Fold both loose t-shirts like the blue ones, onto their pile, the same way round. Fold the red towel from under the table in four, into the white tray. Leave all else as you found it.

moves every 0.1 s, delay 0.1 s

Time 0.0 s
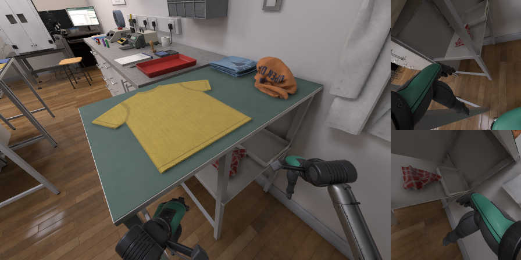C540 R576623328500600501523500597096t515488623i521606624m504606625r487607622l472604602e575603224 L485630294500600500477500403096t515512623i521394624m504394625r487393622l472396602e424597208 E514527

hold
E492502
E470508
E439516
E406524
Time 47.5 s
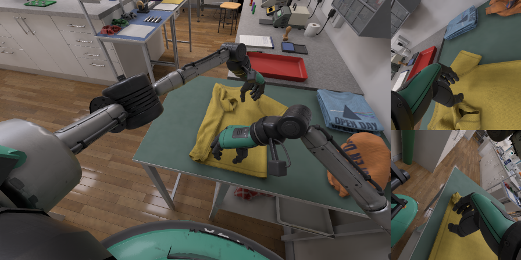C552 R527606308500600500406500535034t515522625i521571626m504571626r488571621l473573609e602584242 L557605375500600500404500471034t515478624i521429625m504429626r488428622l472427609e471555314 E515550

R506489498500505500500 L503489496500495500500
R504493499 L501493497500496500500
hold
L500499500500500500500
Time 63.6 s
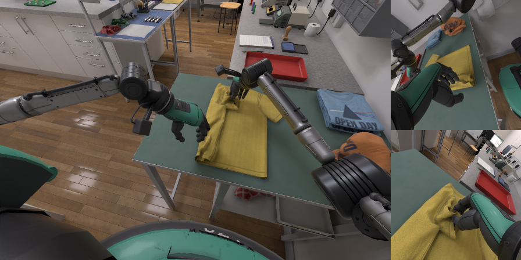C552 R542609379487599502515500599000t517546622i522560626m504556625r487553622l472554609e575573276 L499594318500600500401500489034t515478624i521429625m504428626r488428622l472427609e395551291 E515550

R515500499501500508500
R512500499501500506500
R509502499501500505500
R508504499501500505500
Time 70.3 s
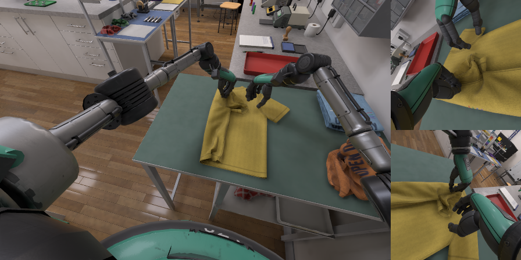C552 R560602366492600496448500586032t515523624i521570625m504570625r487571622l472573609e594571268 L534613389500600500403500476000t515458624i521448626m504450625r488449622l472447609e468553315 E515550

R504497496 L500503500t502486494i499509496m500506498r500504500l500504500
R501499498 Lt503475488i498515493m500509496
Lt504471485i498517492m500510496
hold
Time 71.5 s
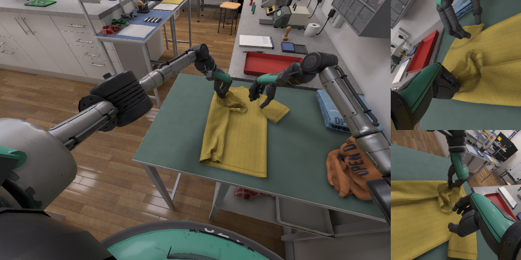C552 R562600364492600495448500585032t515523624i521570625m504570625r487571622l472573609e595571267 L530615390500600500403500476000t513453622i519448626m502453625r488453622l472451609e465554315 E515550

L491500501
R500500500 L491500501
L492500502
hold
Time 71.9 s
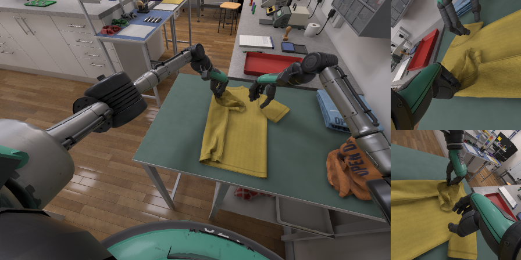C552 R562601364492600495448500585032t515523624i521570625m504570625r487571622l472573609e595571267 L526615391500600500403500476000t513453622i519448626m502453625r488453622l472451609e462555316 E515550

hold
hold
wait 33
L499498499
L499491498
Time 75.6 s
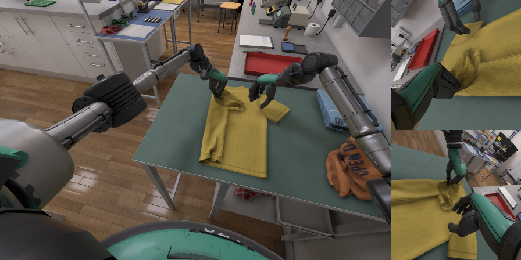C552 R562601364492600495448500585032t515523624i521570625m504570625r487571622l472573609e595571267 L525615391500600500403500476000t513453622i519448626m502453625r488453622l472451609e462555316 E515550

L500483496
L500478495
L500479495
L499487497
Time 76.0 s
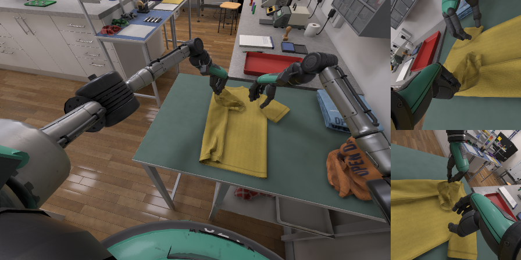C552 R562601364492600495448500585032t515523624i521570625m504570625r487571622l472573609e595571267 L525608390500600501403500476000t513453622i519448626m502453625r488453622l472451609e457555316 E515550

Lt504485493i501513495m502502498r500498500l500499500
Lt503491496i502509497m502500499r500496500l500496500
Lt502496498i501506498m501499500
Lt500501499i500503499m500499500
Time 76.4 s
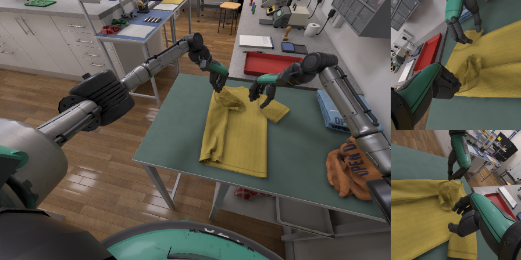C552 R562601364492600495448500585032t515523624i521570625m504570625r487571622l472573609e595571267 L525605389500600500403500476000t514453622i523448626m504452625r488451622l472449609e455555317 E515550

R500499500 L500499499t500503500i499502499m500499500
R500498500e503501501 L500498499e497499503
Re505505502 L500499500t500502500m500498501e495503504
Re505510503 Le494509505
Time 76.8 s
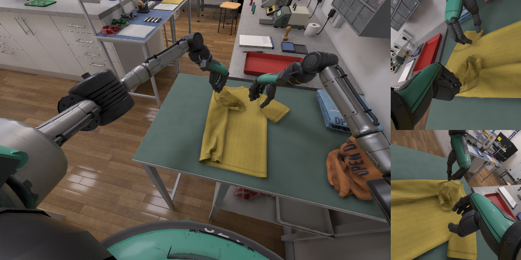C552 R562599364492600495448500586032t515523624i521570625m504570625r487571622l472573609e596571267 L525604389500600500403500476000t514456622i522448626m504451625r488449622l472447609e454554317 E515550

Re504513504 Li500501500e493512505
Re504514505 Li500501500e493513505
R500498500e504514506 Le494514506
Re504514506 Le494514506
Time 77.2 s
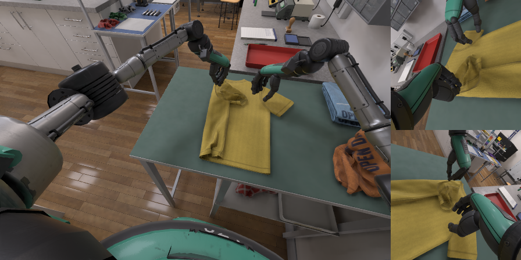C553 R561593362492600495448500585032t515523624i521570625m504570625r487571622l472573609e597568267 L525598387500600500403500476000t514457622i522448626m504450626r488449622l472447609e451552317 E515550

Re504512505 Lt500499500m500501500e495512505
R500500500e503510504 L500500500i500502499e497510504
Re502507503 Lm500501499e498506503
hold
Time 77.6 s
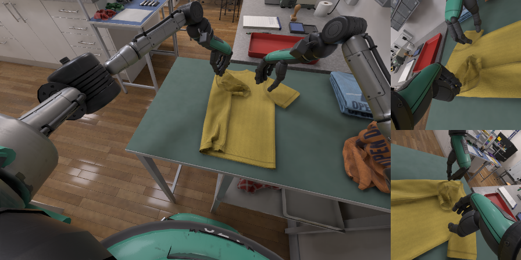C555 R561585360492600495448500585032t515523624i521570625m504570625r487571622l472573609e598566266 L524590385500600500403500475000t514458622i522449626m504450626r488449622l472447609e448549317 E515550

Lt501499500i499501500
hold
Lt501499500
Li500502499
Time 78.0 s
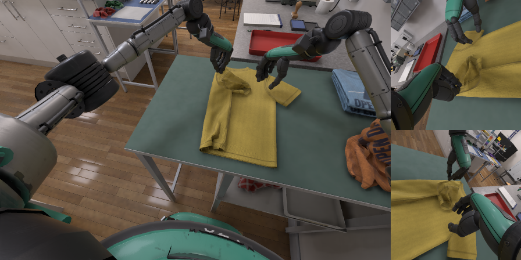C555 R560584360492600495448500585032t515523624i521570625m504570625r487571622l472573609e598566267 L524588384500600500403500476000t514457622i522448626m504450625r488449622l472447609e448549317 E515550

Rt500501500r500499500l500499500 L500501499
R506500501501498499500t500503500i500499500r500498500l500498500 L499499486500501500500
R513500502501496498500t500501500i499500500r500499500l500500499 L498496468500503500500
R517499502501494498500t500502500i500499500r500499500l500499500 L497495458500505500500
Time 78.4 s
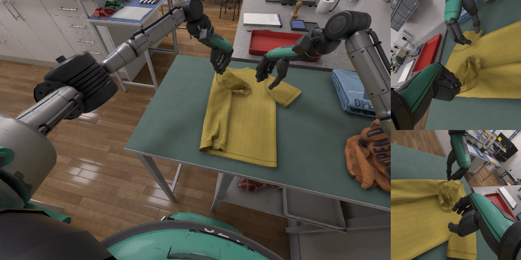C555 R562584360494600496446500584030t515525624i521570625m504570625r487569622l472572609e599565266 L524588380500600500403500477000t514457623i522449626m504450625r488449622l472447609e442551316 E515550

R518499502502493498500t500507499i500496500m500498500 L497495456499505500500
R518500502502494498500t499500500i500498500 L498495456499504500500t501498500
R519501503502494498500t500498500 L498494456499504500500
R518500503502494498500i500501500 L498494456499505500500
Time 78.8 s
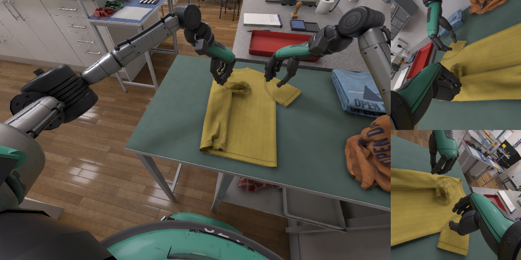C555 R569584361496600498439500580024t515529624i521567625m504569625r487569622l472571609e600563267 L523586364500600501402500483000t514457623i522449626m504450625r488449622l472447609e433554313 E515550

R518499502502494497500t500499500 L498494456499505500500
R522502502501492498500 L497499454499505500500e481501493
R528506503500489499500 L496505452499504500500
R530507504500488500500 L495509452499504500500
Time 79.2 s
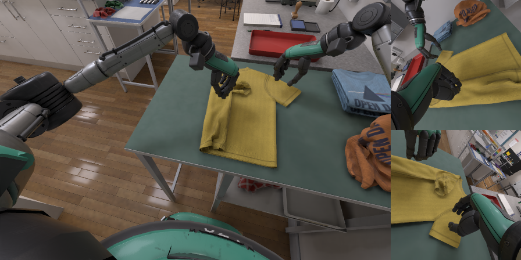C555 R578584362500600500431500573028t515525624i521568625m504569625r487569622l472571609e601561267 L522584344500600501401500490000t514457623i522448626m503450625r488449622l472447609e424555310 E515550

R531507505500488500500 L495509452500504500500
R532507505500488500500 L495509451500504500500
R531507504500488500500 L495509451499504500500
R521505502500492500500 L496510466
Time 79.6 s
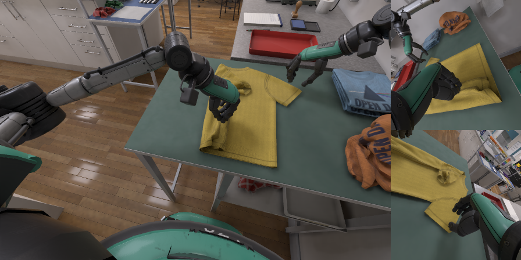C555 R592587364500600500419500559028t515525624i521568625m504569625r487569622l472571609e599553273 L520588322500600501400500496000t514457623i522448626m503450625r488449622l472447609e416557305 E515550

R509502500500497499500 L499511486
L500512498
L500513500
R500501500 L500513500
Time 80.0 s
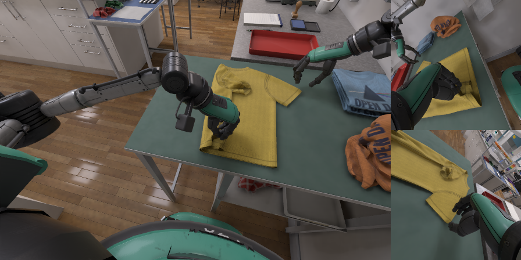C555 R597588365500600500415500553028t515525624i521568625m504569625r487569622l472571609e597548276 L519593314500600500400500498000t514457623i522448626m503450625r488449622l472447609e414559302 E515550

L500512500t501497499i499504499m500504499r500504500l500502500
R500500500 L500508500t502486495i498510497m501507498l500504500
Lt504475489i497517493m501510496
L500501500t505473486i497518491m502509495
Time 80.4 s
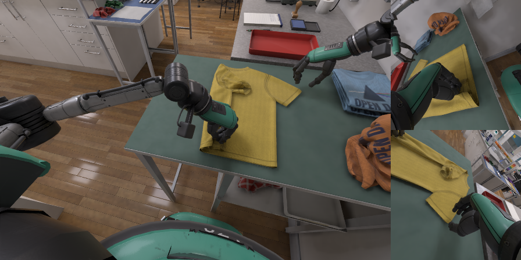C555 R597589365500600500415500553028t515525624i521568625m504569625r487569622l472571609e597548276 L519598314500600500400500498000t514456623i522449626m503451625r488452622l472449609e413561301 E515550

Lt505474487i497517492m502509495
Lm501509495
Li496517492m499510495
L498501500
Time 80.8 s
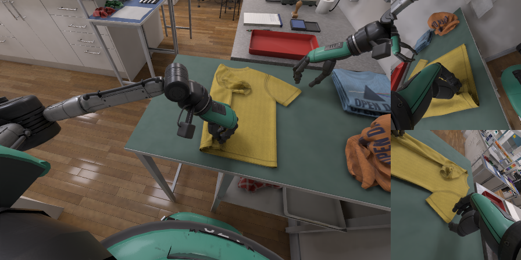C555 R597589365500600500415500553028t515525624i521568625m504569625r487569622l472571609e597548276 L519598314500600500400500498000t514452622i522450626m505452625r488453622l472451609e413561301 E515550

L495501500
L492500500
L490500499
L490500499
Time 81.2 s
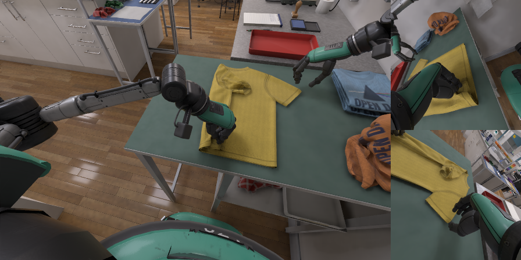C555 R597589365500600500415500553028t515525624i521568625m504569625r487569622l472571609e597548276 L517598314500600500400500498000t514450621i523451625m503452625r488453622l472451609e411561300 E515550

L491500499
L491500500
L491500499
L491500499
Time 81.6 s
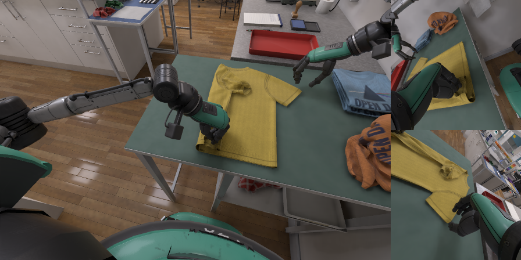C555 R597589365500600500415500553028t515525624i521568625m504569625r487569622l472571609e597548276 L513598313500600500400500498000t514450621i523451625m503453625r488453622l472451609e408559298 E515550

L491500499
L491500500
L492500499
L493496499
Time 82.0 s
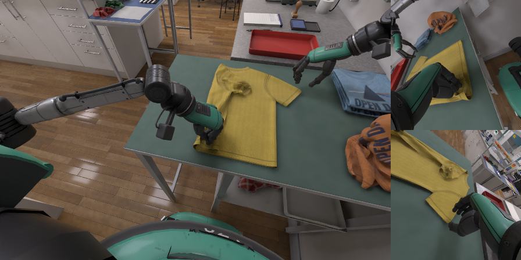C555 R597589365500600500415500553028t515525624i521568625m504569625r487569622l472571609e597548276 L510598313500600500400500498000t514450621i523451625m503453625r488453622l472451609e404557296 E515550

L496488500
L499481500e500490504
L500478500
L500482500
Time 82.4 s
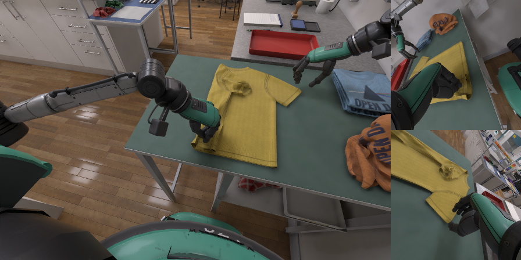C555 R597589365500600500415500553028t515525624i521568625m504569625r487569622l472571609e597548276 L508593313500600500400500498000t514450621i523451625m503453625r488453622l472451609e403554296 E515550

L500491500
hold
Lt502501501i497503499m501499499r500496500l500496500
Lt501503501i498501500
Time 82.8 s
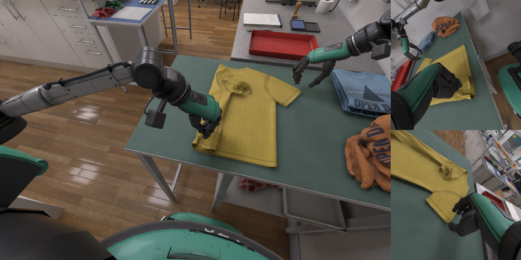C555 R597589365500600500415500553028t515525624i521568625m504569625r487569622l472571609e597548276 L508589313500600500400500498000t514450621i523451625m503453625r488453622l472451609e403553297 E515550

Lt501505501i499501500m501498500
Lt500505500i500502499
Lt500503500m500499500
Lt500502500i500503499
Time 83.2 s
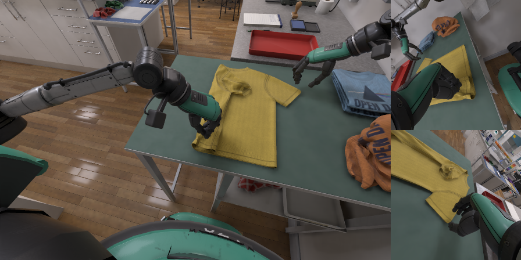C555 R597589365500600500415500553028t515525624i521568625m504569625r487569622l472571609e597548276 L508589313500600500400500498000t514454622i522448626m504451625r488449622l472447609e403553297 E515550

L509498496500502500500t500504501i501500500m499497501r500498500l500498500
L524496490500504500500t500512502i501493501m499488502r500492500l499492501
L534494486500505500500t500520502i500485501m499485502r500488500l500488500
L536494486500505500500t500519501i499487500m500488500r500484500l500487500
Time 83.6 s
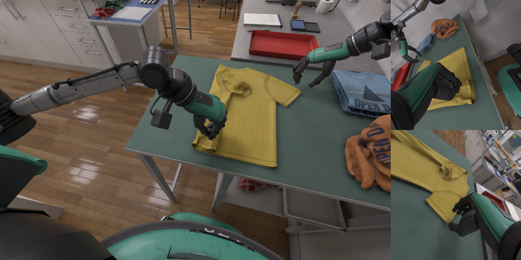C555 R597589365500600500415500553028t515525624i521568625m504569625r487569622l472571609e597548276 L513588311500600500400500501000t514457622i523447626m503447626r488447622l472444609e408555300 E515550

L536494486500505500500i499487500m501490499r500489500
L535494486500505500500t500505500i499495499l500493500
L536497486501505500500
L537503486501505499500t501500501
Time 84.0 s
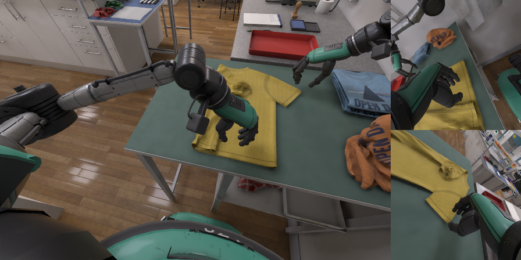C555 R597589365500600500415500553028t515525624i521568625m504569625r487569622l472571609e597548276 L528586305499600499400499508029t514476623i522431626m503432626r488432622l472431609e424559308 E515550

L537508487500505499500
L537509487500505500500t501499501i499501500
L537509487500504500500
L537509487500504499500e536502502
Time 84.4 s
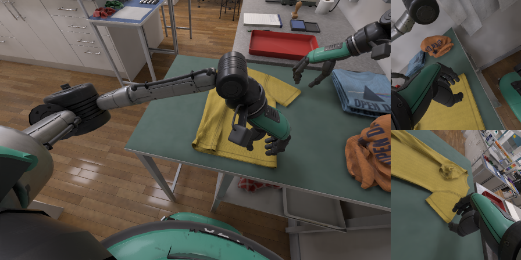C555 R597589365500600500415500553028t515525624i521568625m504569625r487569622l472571609e597548276 L545589299499600500401499516029t515476624i522431626m504431626r488431622l472429609e441562311 E515550

L527506490500503499500
L512502496
L502500499
hold
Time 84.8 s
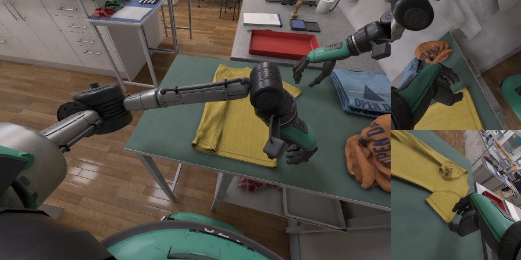C555 R597589365500600500415500553028t515525624i521568625m504569625r487569622l472571609e597548276 L556591295499600500402499520028t515475625i521432626m504431626r488431622l472429609e452563312 E515550

hold
hold
R501507499502500502500 L498505501
R501515498503500504500 L496510501
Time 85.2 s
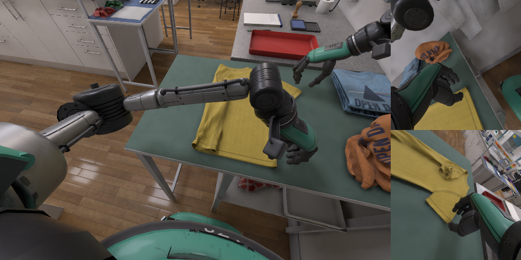C555 R597589365500600500415500553028t515525624i521568625m504569625r487569622l472571609e597548276 L556591295500600500402500520028t515475625i521432626m504431626r488431622l472429609e452563312 E515550

R501518497503500505500 L496512501
R501516497503500505500 L497511500
R501513498 L498509500
R501508499 L499506500
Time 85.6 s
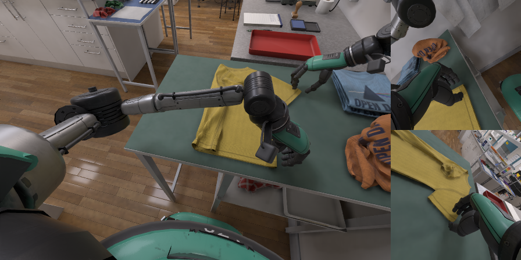C555 R597596364493600504415492553028t515525624i521568625m504569625r487569622l472571609e598553274 L555596296500600500402500520028t515475625i521432626m504431626r488431622l472429609e450565311 E515550

R500506500 L499506500
R499505500 L500506500
hold
R500504500
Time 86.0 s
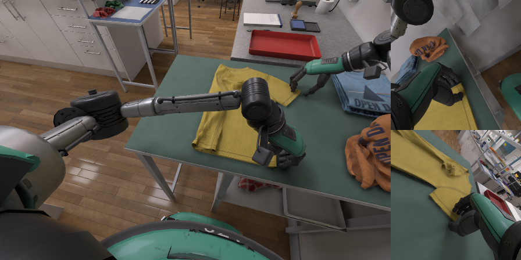C555 R598598365493600505415491553028t515525624i521568625m504569625r487569622l472571609e598554274 L555599296500600500402500520028t515475625i521432626m504431626r488431622l472429609e450566310 E515550

hold
hold
R499504500498500498500t500500501 L500501500t500499500
R499503500497500496500 L500502500
hold
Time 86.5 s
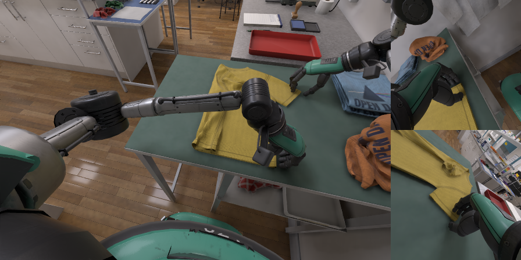C555 R598598365494600504415493553028t515525624i521568625m504569625r487569622l472571609e597553274 L555599296500600500402500520029t515475625i521432626m504431626r488431622l472429609e450566310 E515550

R500503500
Lt501499500
hold
Rt500501500i500498500m500498500r500498500l500498500 Lt501497500i500503500m500504500r500503500l501503500
Rt501505499m500499500r500495500l500494500 L500502501t501495499i500504499m500502499r500507500l501507500
